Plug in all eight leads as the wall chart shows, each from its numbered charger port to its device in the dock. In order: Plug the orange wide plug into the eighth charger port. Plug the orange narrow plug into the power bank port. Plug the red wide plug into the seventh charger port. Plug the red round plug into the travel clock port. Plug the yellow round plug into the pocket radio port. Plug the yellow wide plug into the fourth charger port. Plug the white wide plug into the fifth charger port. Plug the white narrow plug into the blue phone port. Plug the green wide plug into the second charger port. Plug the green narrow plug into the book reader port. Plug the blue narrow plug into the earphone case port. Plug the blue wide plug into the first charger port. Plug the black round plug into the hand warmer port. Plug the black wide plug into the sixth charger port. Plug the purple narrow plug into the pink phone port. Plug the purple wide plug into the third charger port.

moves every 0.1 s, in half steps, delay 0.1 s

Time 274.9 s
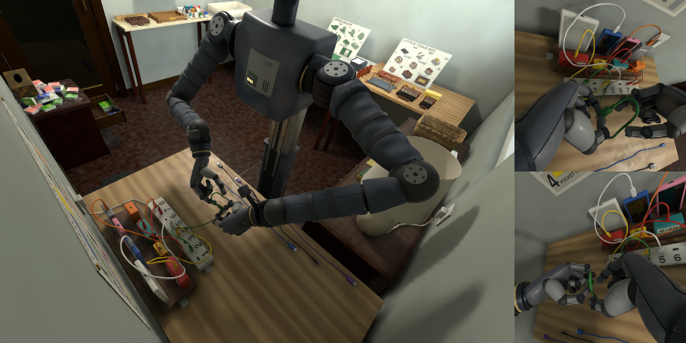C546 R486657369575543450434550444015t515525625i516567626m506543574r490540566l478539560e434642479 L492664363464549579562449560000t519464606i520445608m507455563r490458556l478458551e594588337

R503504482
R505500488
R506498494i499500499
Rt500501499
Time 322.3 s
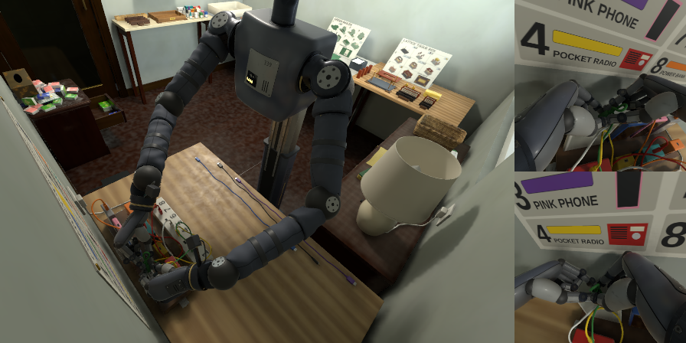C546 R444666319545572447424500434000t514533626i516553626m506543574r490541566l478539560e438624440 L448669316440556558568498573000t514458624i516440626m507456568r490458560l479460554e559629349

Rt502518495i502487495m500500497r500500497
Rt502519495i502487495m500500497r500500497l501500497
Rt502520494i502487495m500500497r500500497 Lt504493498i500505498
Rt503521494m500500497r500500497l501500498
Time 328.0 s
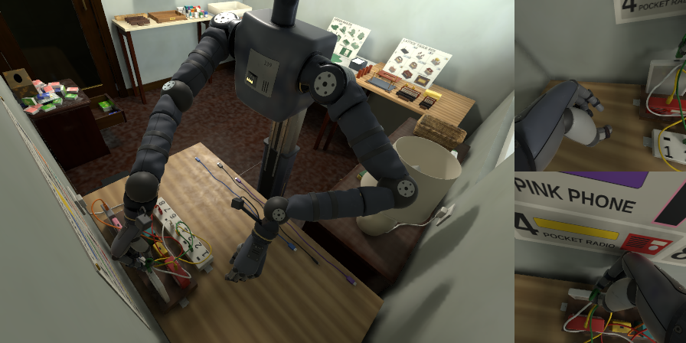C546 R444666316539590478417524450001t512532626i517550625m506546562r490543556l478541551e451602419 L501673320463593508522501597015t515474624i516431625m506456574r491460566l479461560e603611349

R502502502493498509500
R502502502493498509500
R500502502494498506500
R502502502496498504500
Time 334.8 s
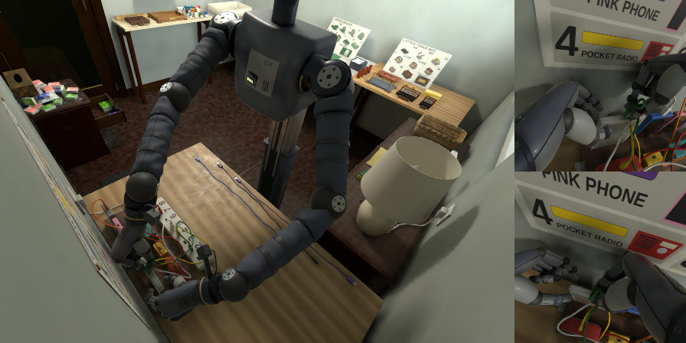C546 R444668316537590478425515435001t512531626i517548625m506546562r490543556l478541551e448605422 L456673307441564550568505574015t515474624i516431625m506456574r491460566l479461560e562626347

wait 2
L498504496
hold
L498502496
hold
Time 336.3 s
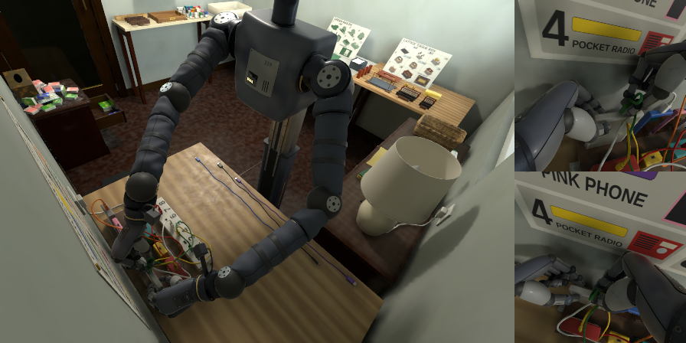C546 R444668316537590478425515435001t512531626i517548625m506546562r490543556l478541551e448605422 L453676309441564550568505574005t515468625i516441626m506456574r491460566l479461560e560628348

hold
Lt501492498i501504498m500500499r500500499l500500499
Lt501486496i501508496m500500497r500500497l500500497
Lt501483495i502511495
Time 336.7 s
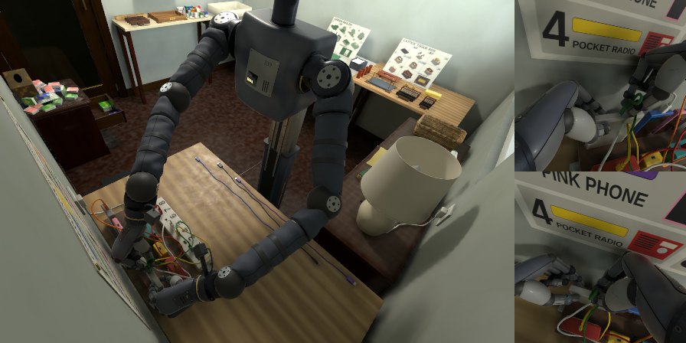C546 R444668316537590478425515435001t512531626i517548625m506546562r490543556l478541551e448605422 L453676309441564549568505574004t515468625i516443625m506456574r491460566l479461559e560628348

Lt501485496i502512496m500500497r500500497l500500497
Lt501486496m500500497r499500497
Lm500500497l501499498
Lm500500497r500500497l501499498
Rt505528491i503483492m500499501
Rt505531489i503480490 Lm500500497r500499497l500500498
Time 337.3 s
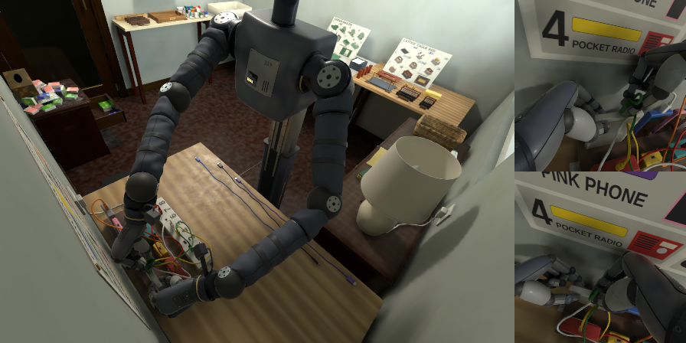C546 R444668316537590478425515435001t512531626i517548625m506546562r490543556l478541551e448605422 L453676309441564550568505574002t515467624i516443625m506456569r490460561l479460555e560628348

R502514500t506532489i504480490
R502516500m500500499 Lm500500497r500499498l500500498
R502520502
R500522502 Lm500500497r500499498l500499499
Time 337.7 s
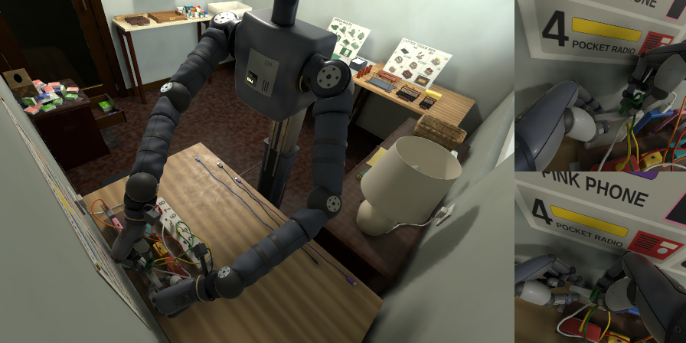C546 R444668316537590478425515435000t512532626i517548625m506545563r490543556l478541551e449605421 L453676309441564549568505574002t515467624i516443625m506456565r490459558l479460553e560628348

R500524502
R500526502
R502526504 Lm500499500r499498499l500499499
R502526504
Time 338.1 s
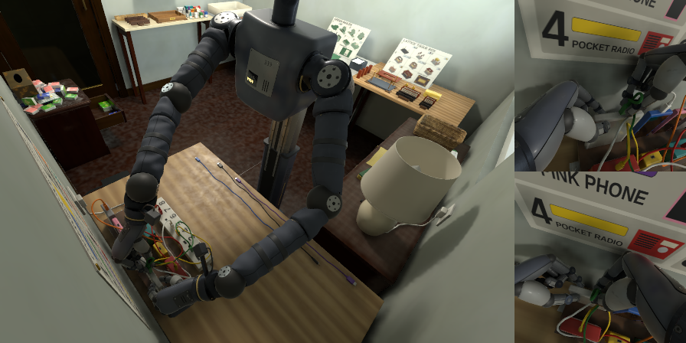C546 R444669316537590478425515435000t512531626i517547624m506545562r490543556l478541551e449605421 L453676309441564549568505574002t515467624i516443625m507456563r490458556l478459551e560628348

hold
hold
R502526502504506500500t506535487i505478488
R502526504504514500500
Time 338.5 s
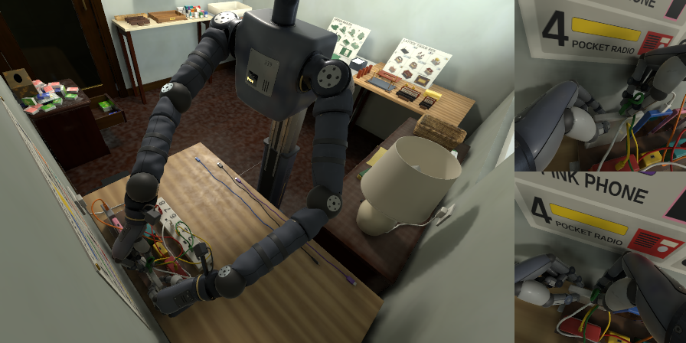C546 R444669316537590478425515435000t512531626i517547624m506545562r490543556l478541551e449606422 L453676309441564549568505574003t515467624i516443625m507455563r490457555l478458551e560628348

R502526504504518500500i505478488
R500526504502518500500
R502528504502518500500
R502528504502516502500
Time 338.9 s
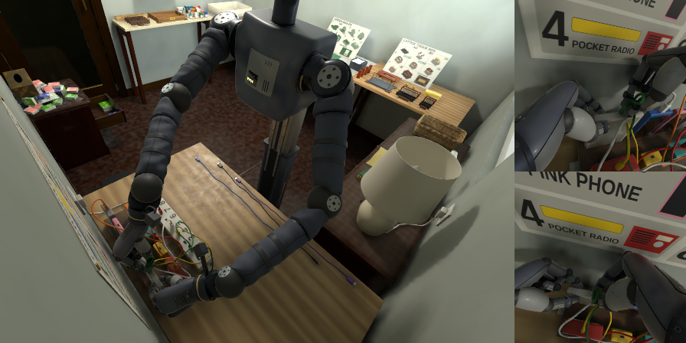C546 R444669316535590474419515444000t511531626i517547624m506545562r490543556l478541551e449606422 L453676309441564549567505574003t515467624i516443625m507455563r490457555l478458551e560628348

R504528504504510502500
R502526502504504500500
hold
hold
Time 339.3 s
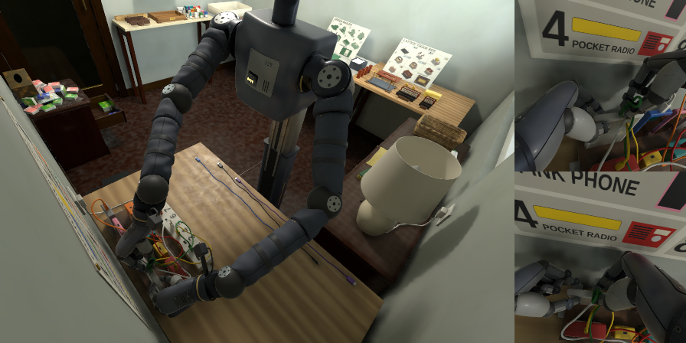C546 R444670316532590472415515450000t510531626i517547624m506545562r490543556l478541551e450606421 L453676309441564550568505574003t515467624i516443625m507455563r490457555l478458551e560628348

R498526504
R500528504
R500530506
hold
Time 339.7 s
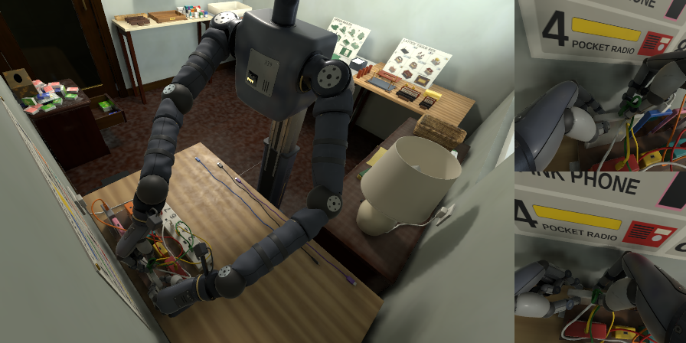C546 R444670316533590472415515450000t510531626i517547624m506545562r490543556l478541551e450606421 L453676309441564550568505574003t515467625i516443625m507455563r490457555l478458551e560628348

R498530506
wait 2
R498520502t504518495i502489495 Lt501493498i501506498
R498512500t499500500i500499500 Lt501500500i500501500
R498508500t500499500i500501500 Lt500501500i500498500
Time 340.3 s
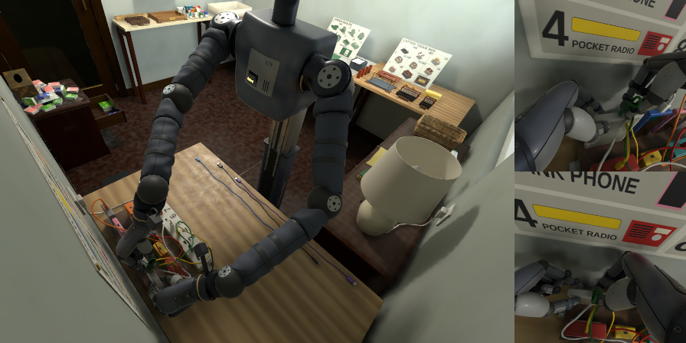C546 R444670317533590472415515450000t510531626i517547624m506545562r490543556l478541551e450606421 L453676309441564550568505574003t515467625i516443625m507455563r490457555l478458551e560628348

R500506500t500498500i499502500 Lt500502500i500497500
Rt501497500i499506501 Lt500502500i500496500
Rt502496499i498513501m500499503r500499502l500499501 Lt500506499i499491500m500500502r500501502l500501501
Rt505490498i498524500m500499507r500499504l500499504 Lt500507499i499491500m500503504r501504504l501503503
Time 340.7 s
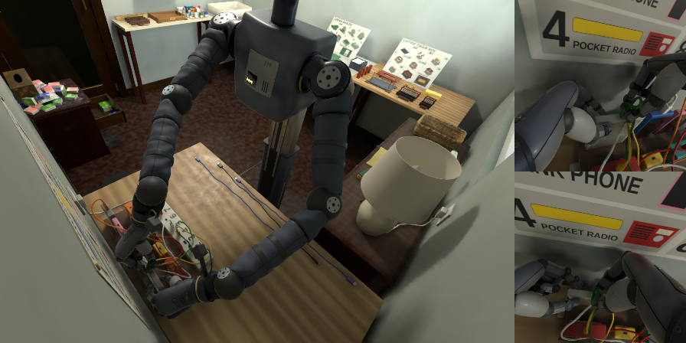C546 R444670316533591473415516451004t509527626i517548624m506545562r490543556l478541551e450606421 L453676309441564550568505574009t515472625i516440625m507455563r490457555l478458551e560628348

R498496502t504493498i498524499m500499509l500499503 L502500500t500504499i499493500m500501504r500501505l500502504
R492480507t502497499i499513499m500500506r500499506l501499505e473488510 L513488491t500501500m500501507r500501503l501501506
R487464515t501501500i500503500m500500504 L527474482t500498500r500499505
R488454527r500499504l501499504 L539464483m500500505l501501504
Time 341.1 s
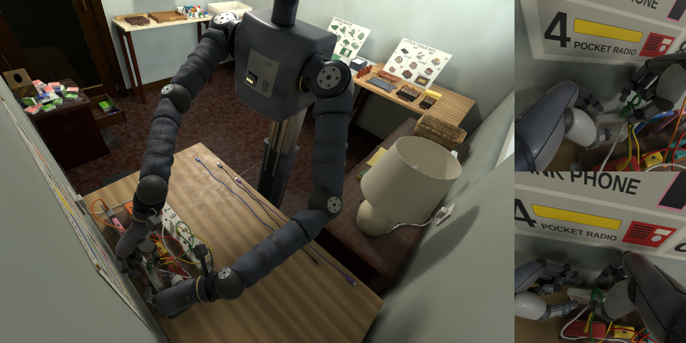C546 R444669317532591473414516451023t514520624i515573625m506543571r490541561l478540555e448606422 L454676308441564550568505574018t515477624i515431625m507456568r490459560l478460555e561628347

R492450537t501501500m500500502r500500502 L548460491l500500502
R497448548r500500502 L558458498m500500502r500500502
R500448554 L562458504l500500501e571468487
R499456546 L553464507r500501501e562470492
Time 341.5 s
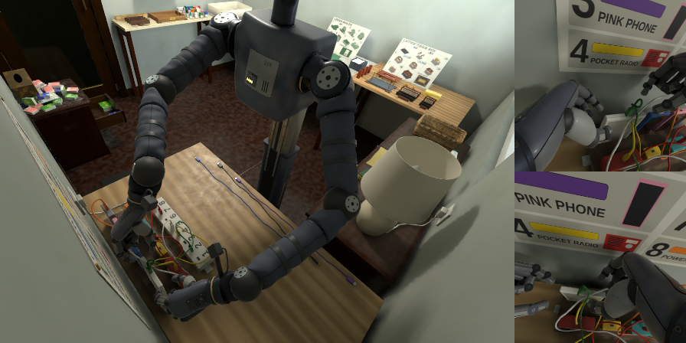C546 R442659324532591472414515451021t515521624i515572625m506543574r490541565l479539559e435603429 L464667306441564549567505574017t515476624i515431625m507457573r490459564l478461559e572623345

R500468534 L538474506r500501501
R501484518 L520488503502502500500
hold
hold
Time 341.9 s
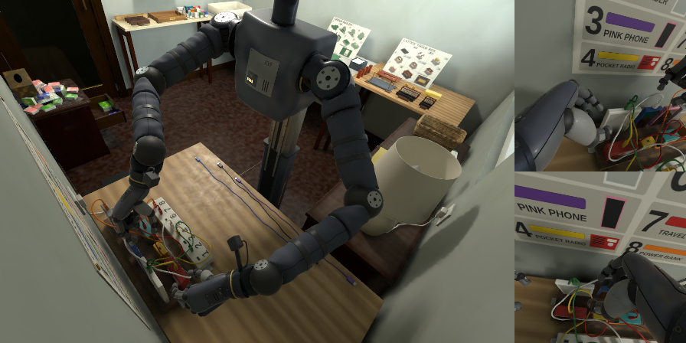C546 R442652332532591472414515451021t515522624i515572625m506543574r490541566l479539559e427602436 L473661307442564550568505574017t515476624i515431625m507457574r490460566l479461560e582619344

hold
hold
L500498502
hold
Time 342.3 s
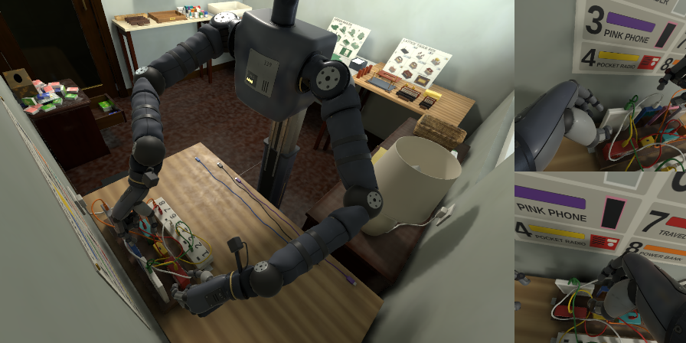C546 R442652331532591473414516451021t515522624i515572625m506543574r490541566l479539559e427602436 L472662306442564550568504573017t515476624i515431625m507457574r490460566l479461560e582619344

hold
R500500500
hold
hold
Le498508504
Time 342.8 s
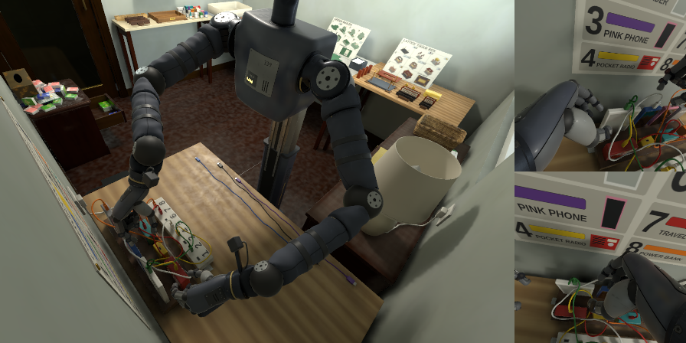C546 R442652331532591473415516451021t515522624i515572625m506543574r490541566l479539559e427602436 L472662307442564550568504573017t515476624i515431625m507457574r490460566l479461560e582619344

Le497524514
Le491536523
Le488538525
Le486538527
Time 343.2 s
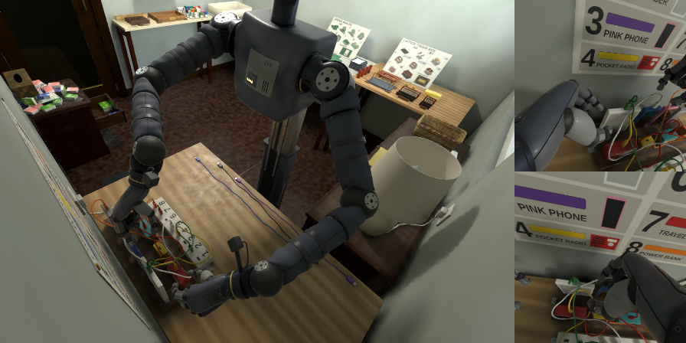C546 R442652331532591473415516451021t515522624i515572625m506543574r490541566l479539559e427602436 L472662307442564550568504573017t515476624i515431625m507457574r490460566l479461560e581623347

Le482540527
Le478540529
Le474540532
Le470538532
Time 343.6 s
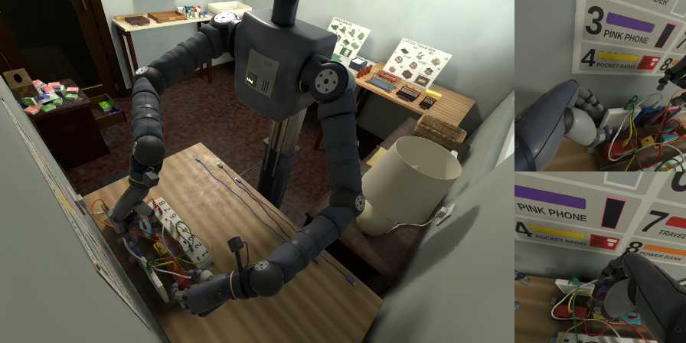C546 R442652332532591473415516451021t515522624i515572625m506543574r490541566l479539559e427602436 L472662307442564550568504573017t515476624i515431625m507457574r490460566l479461560e577631353

hold
hold
hold
hold
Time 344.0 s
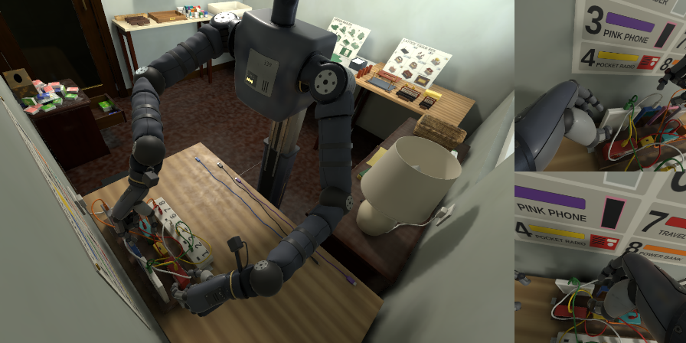C546 R442652332532591473415516451021t515522624i515572625m506543574r490541566l479539559e427602436 L472662307442564550568504573017t515476624i515431625m507457574r490460566l479461560e573636357

Rt500497500i499504501
Rt500488502i499514502
Rt500476501i500522501
Rt500472499i500526498
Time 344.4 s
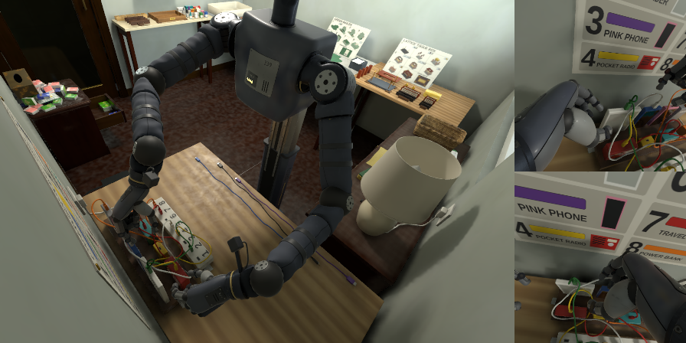C546 R442652331532591473415516451029t515517625i514579626m506543574r490541566l479539559e427602436 L472662307442564550568504573017t515476624i515431625m507457574r490460566l479461560e573636356

Rt500479497i501519497
hold
hold
hold
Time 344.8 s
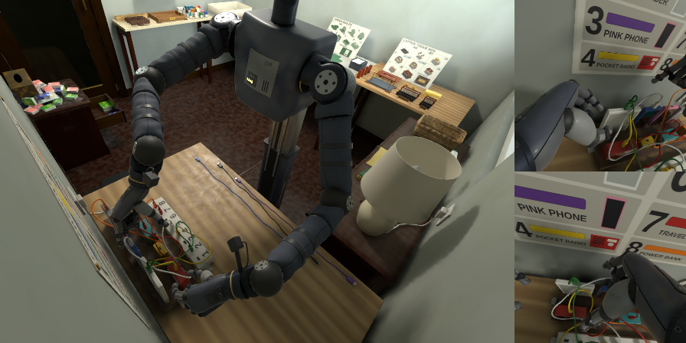C546 R442652331532591473415516451070t515489623i515604624m506543574r490541566l479539559e427602436 L472662307442564550568504573017t515476624i515431625m507457574r490460566l479461560e573636356

R502506530502498504500t500503501i500497501 L501498514504496496500t500499500i500502500
R502512562504496506500t500511501i500488501 L502496530506494494500t500496499i500505499l500500499e519506511
R502518590505494508500t500515501 L503494548509492491500t500499500i500501500l501500500e527508514
R503520602505492510500t500512499i500489496e452508569 L502492560513490487500e531506514
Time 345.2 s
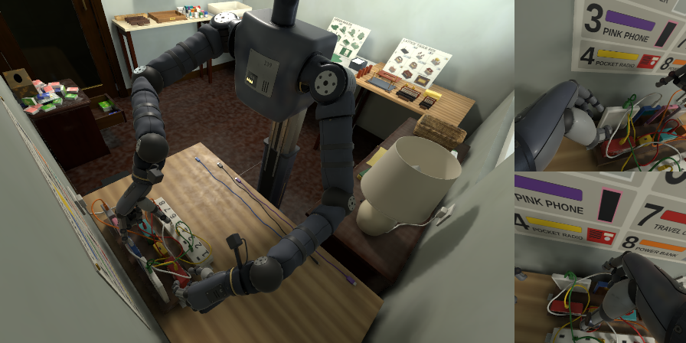C546 R442653337531592475415514450063t515492624i515599626m506543574r490541566l479539559e423603440 L473661309442564550566501575014t515474624i515433625m507457574r490460566l478461560e575636357

R503524608507492510500t500509494i500490488e455506573 L504492562513488485500
R503524606509492509500t501511487i501488483e461504573 L504492560513488487500
R505524606509492509500t501510484i501490487e467506572 L504494560515490487500
R505524606509492509500t501510488i501490494e471504572 L504494562515490487500
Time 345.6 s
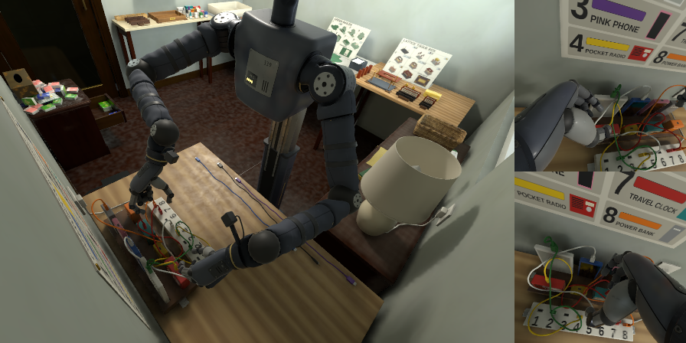C546 R442658360525595479417510446037t516510618i516581614m506543574r490541566l479539559e414605455 L473660322444565551559488580015t515474624i515432625m507457574r490460566l479461560e582637360

R503526606509492507500t501511494i501490499e475504574 L504492564515488487500
R503524606507492510500t501510498i501492500e479502574 L504492564515488485500
R505524608507492510500t501510500i501495500e483502573 L504492562515490485500
R505524606507492510500t500501500i500499499e485500573 L504494562515490487500
